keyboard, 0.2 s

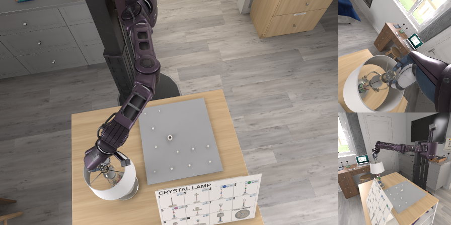R -253 831 187, 0 100 0, -90 0 -44, 14, tips 9 20 104, 13 56 105, 6 37 57, -8 33 51, -18 33 46. Base. Camera 1248, -3 91 42, 100 3 0

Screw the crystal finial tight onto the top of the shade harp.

> d1 f1 s1 z2 thumb 0 -1 0 index 0 1 0
